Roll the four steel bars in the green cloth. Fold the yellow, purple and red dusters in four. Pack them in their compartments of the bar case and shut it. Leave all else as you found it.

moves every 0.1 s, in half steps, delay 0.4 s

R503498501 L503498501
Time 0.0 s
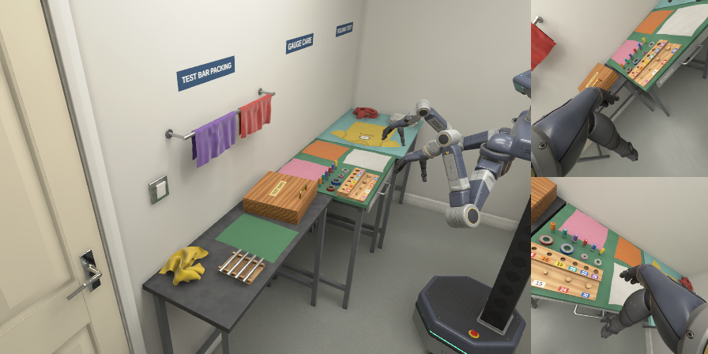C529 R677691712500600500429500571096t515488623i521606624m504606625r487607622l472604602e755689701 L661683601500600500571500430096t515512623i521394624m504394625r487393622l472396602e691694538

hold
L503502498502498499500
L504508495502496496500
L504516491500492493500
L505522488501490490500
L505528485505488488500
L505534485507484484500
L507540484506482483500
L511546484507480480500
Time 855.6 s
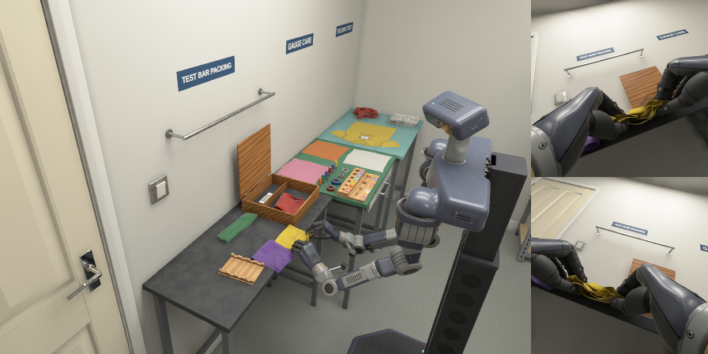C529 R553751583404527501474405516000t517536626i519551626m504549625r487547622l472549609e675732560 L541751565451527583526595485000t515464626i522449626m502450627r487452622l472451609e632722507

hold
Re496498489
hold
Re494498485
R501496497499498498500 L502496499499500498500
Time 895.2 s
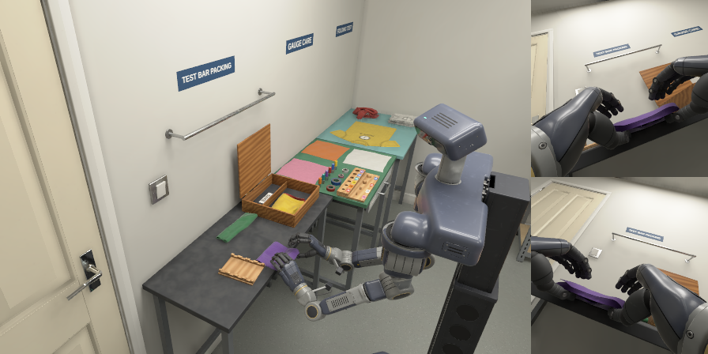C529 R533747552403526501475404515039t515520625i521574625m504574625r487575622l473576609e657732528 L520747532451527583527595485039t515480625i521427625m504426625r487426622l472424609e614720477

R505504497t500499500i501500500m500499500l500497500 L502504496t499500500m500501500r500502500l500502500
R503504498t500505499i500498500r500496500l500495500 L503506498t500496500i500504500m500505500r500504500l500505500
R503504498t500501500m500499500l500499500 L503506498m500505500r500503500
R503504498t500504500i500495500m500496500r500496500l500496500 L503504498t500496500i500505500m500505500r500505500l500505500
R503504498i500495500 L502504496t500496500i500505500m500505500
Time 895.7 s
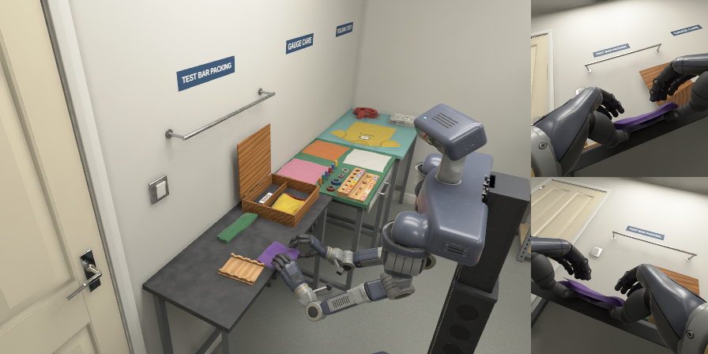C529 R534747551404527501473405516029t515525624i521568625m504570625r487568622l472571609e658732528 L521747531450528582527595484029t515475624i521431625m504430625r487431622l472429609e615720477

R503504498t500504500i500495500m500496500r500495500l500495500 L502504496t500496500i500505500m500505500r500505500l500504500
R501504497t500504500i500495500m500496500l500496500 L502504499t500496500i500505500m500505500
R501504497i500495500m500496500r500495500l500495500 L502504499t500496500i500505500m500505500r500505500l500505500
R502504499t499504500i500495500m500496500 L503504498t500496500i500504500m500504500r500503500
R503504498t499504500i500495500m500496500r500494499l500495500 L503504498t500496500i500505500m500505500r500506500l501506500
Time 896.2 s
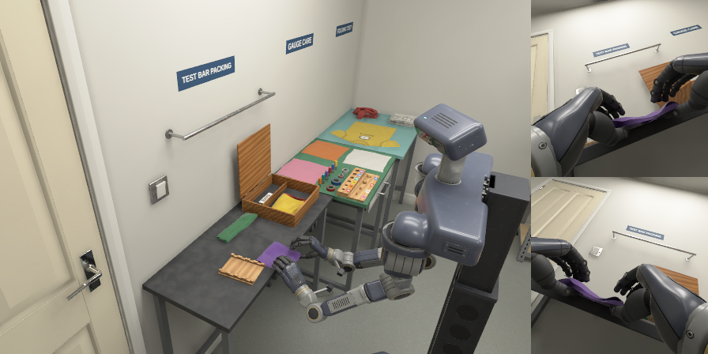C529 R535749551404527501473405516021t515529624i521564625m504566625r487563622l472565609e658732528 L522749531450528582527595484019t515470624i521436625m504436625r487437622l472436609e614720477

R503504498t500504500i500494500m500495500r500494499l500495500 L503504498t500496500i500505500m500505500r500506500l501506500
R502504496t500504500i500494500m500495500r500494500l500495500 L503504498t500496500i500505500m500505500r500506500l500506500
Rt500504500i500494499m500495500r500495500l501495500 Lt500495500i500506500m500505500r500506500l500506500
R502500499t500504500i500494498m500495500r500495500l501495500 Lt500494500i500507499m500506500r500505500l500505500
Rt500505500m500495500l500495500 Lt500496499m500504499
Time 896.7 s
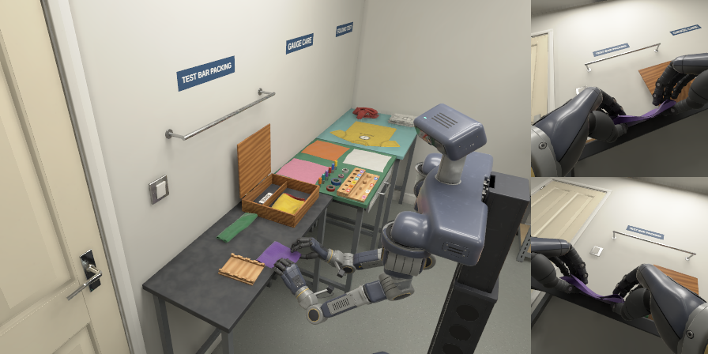C529 R535750551404527501473405516009t515534624i521556626m504560625r487556622l472559609e658732528 L522750531450528582527595484005t515464624i521444626m504444625r487444622l472442610e614721477

Rt500507500m500495500l500497500 Lt500486496i499509497m500505497
Rt500503499m500494500 Lt501477492i498512496m501507496
Rt501507498i499498500m500498499 Lt502472490i498514495m501509496
Rt501516495i499493498m501496497 Lm501509496
Rt502524492i499490496m501495497
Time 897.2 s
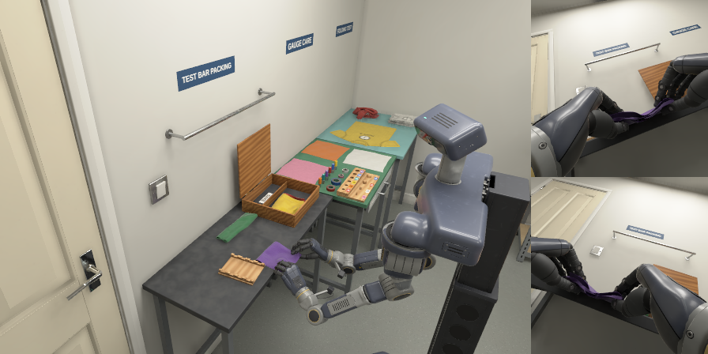C529 R535751550404527501473405516001t515536625i521551626m504553626r487548622l472550609e657732528 L522751531450528582527595484002t515465626i522448626m504448627r487452622l472451610e614721476

Rt503526490i499487495m501493497
hold
Rm500492496
Rt502526490
hold
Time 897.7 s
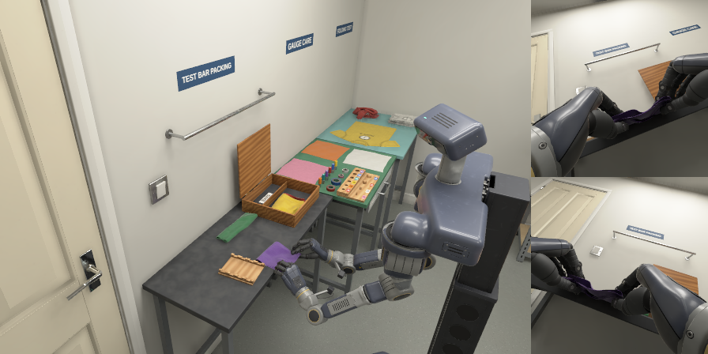C529 R535751550404527501473405516000t515538626i522551626m504552626r487547621l472549609e657732528 L522751531450528582527595484001t515465626i521449626m504448627r487453622l473451610e614721476

Ri497487495
Rm501492496
hold
R500494500499500498500 L499494498499500498500
R500488500497500495500e508498486 L499488498499500494500
R499480498494500490500 L502480499496502489500
R500474500492500486500 L502474499492502486500
R499470498490500483500 L500470500491500484500
R498468501489500481500 L499468498490500483500
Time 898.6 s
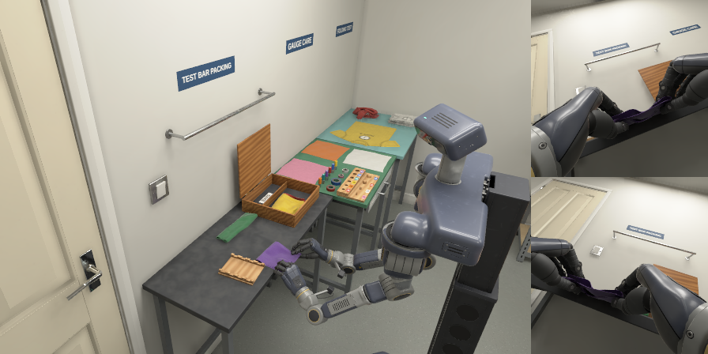C529 R535750550404528501472405516000t515538626i522551626m504552626r487547621l472549609e658732527 L522750531451529582528595484001t515465626i521449626m504448627r487453622l473451610e615720477

R497466502489500481500 L497468499489500481500
R497466502489500481500 L498466501489500481500
R497466502489500481500 L497466502489500481500
R495470503491500480500 L495468503489500481500
R495474503491500484500 L494472501491500484500e507502491
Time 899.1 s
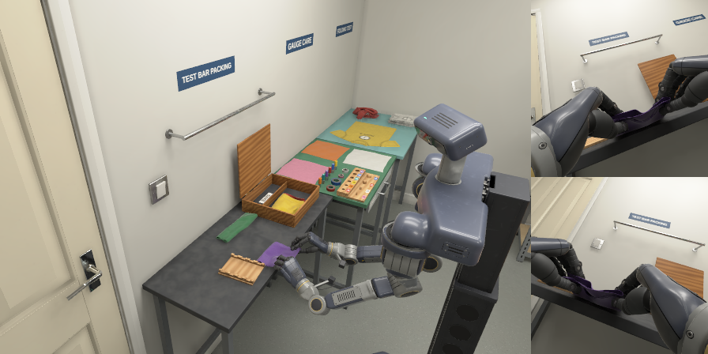C529 R535744551409541498460411523000t515538626i522551626m504552626r487547621l472549609e662731523 L522745531456540580540589477001t515465626i521449626m504448627r487453622l473451610e621718477

R495480503494500490500 L496480500494498490500e503502494
R497484502495500491500 L497486499495498491500
R497484499496500493500 L498486501496500493500t502472489
R497484499493500492500 L498486501496500493500
R496484500492500491500 L497482502494500490500
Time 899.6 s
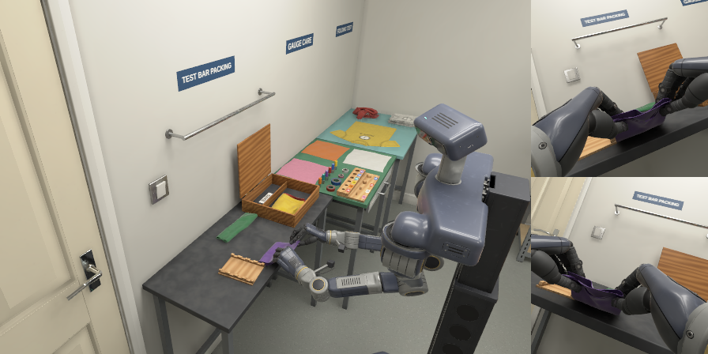C529 R533737551417556493445422531000t515538626i522551626m504552626r487547621l472549609e664731526 L521737532465556575554578468001t515465626i521449626m504448627r487453622l473451610e625717476

R493482504493500488500 L495480503495500487500
R493482504493502483500 L492478502492500486500
R492478507489502481500 L493478504490502483500
R491476508489500481500 L491476505489500481500
R490478506490500483500 L491476505490500483500
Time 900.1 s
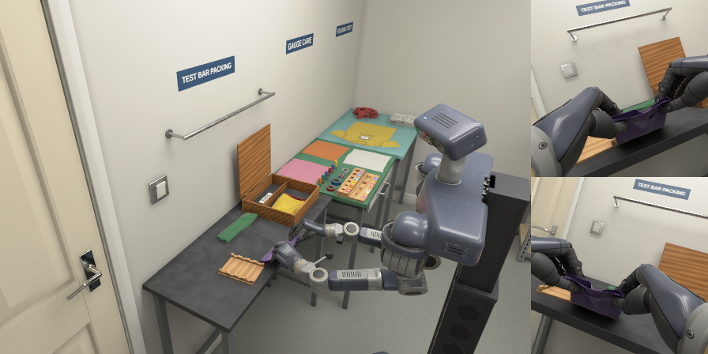C529 R532732552422562490439429535000t515538626i522551626m504552626r487547621l472549609e660731527 L520733532470563572562570464001t515465626i521449626m504448627r487453622l473451610e625716478

R491480505491500484500 L490480503491500484500
R493486504492500486500 L492486502493500488500
R495490503495500491500 L496488500495500491500
R498494501500500496500
hold
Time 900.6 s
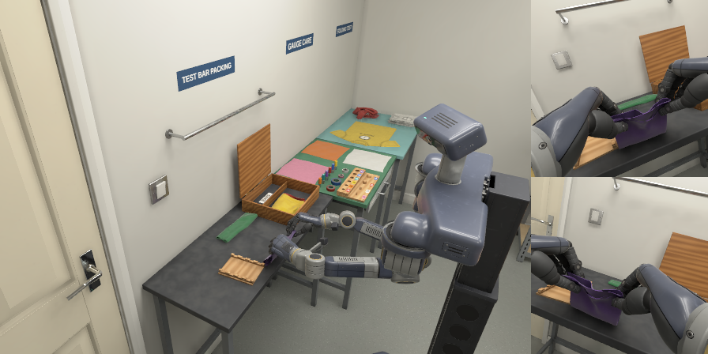C529 R530728554433572484429443541000t515538626i522551626m504552626r487547621l472549609e653732530 L518728534480572566571557459001t515465626i521450626m504448627r487453622l473451610e621712486

R502498496500500500500
R501498497
hold
hold
hold
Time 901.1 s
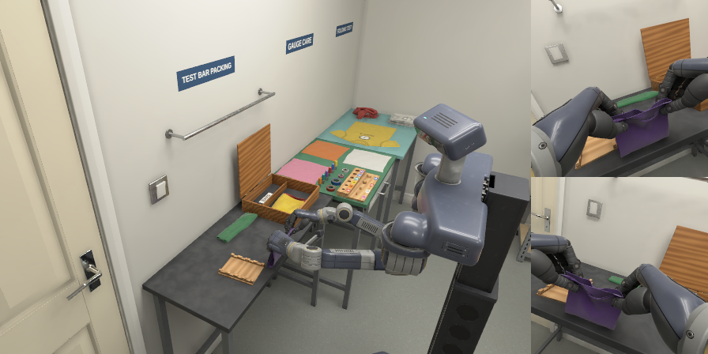C529 R529726555438576482425450543000t515538626i522551626m504552626r487547621l472549609e648732532 L517726534486576563575550457001t515465626i521450626m504448627r487453622l473451610e618709491

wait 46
R502496499 L500498500
R502490499e498490497 L500490500e497492499
R502476499e498476497 L501476497e499478498
R502464496e499464498 L502462496e499464498
R502452496e497458502 L502454496e498458501
R501444497e492458502 L502444499e498454504
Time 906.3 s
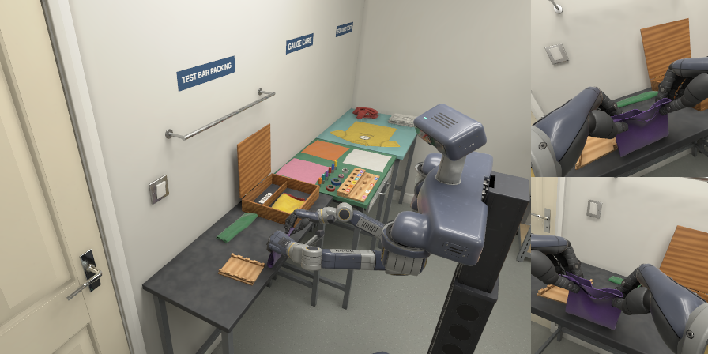C529 R529725555438576482425450543000t515538626i522551626m504552626r487547621l472549609e648732531 L516726534485576563575550457001t515465626i521450626m504448627r487453622l473451610e618708491

R500450500e494458501 L500448500e498456504
R502458499e498458501 L500456500e498458501
R502460499e500458500 L502460499e500458500
R501456497e498458501 L503456498e498458501
R501458497e498458501 L502456499e498458501
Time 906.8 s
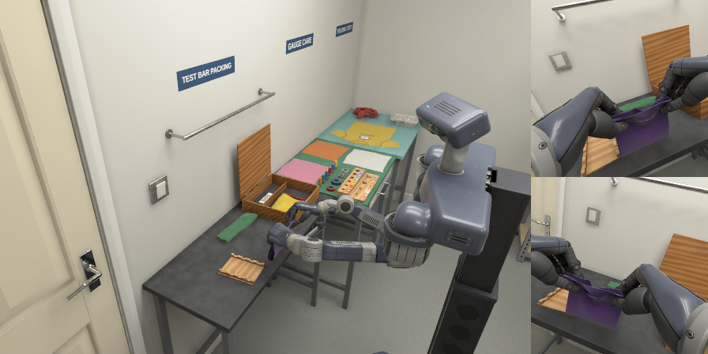C529 R529715554438576482425449543000t515538626i522551626m504552626r487547621l472549609e647723531 L517715534485576563575550457001t515465626i521450626m504448627r487453622l473451610e618699491

R502456499e498458501 L501458497e498458501
R502458499e498458501 L501460497e498458501
R501458497e498458501 L502458499e498460501
R501460497e500460500 L502460499e499460498
R502464499e502460499 L501464497e499462498
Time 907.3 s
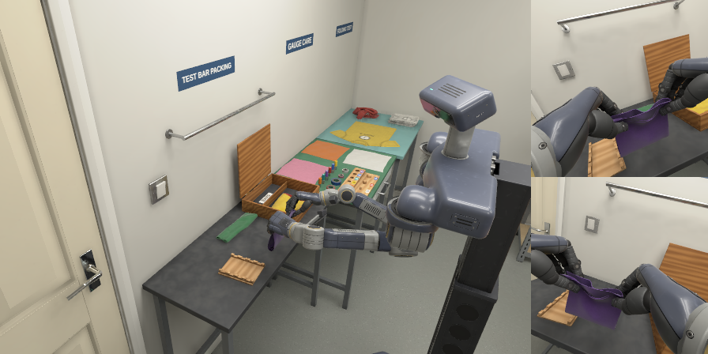C529 R529703555438576482425450543000t515538626i522551626m504552626r487547621l472549609e647712532 L517703534485576563575550457001t515465626i521450626m504448627r487453622l473451610e618688491

R502476499e503462498 L501474497e500466496
R501488497
hold
hold
R502496499
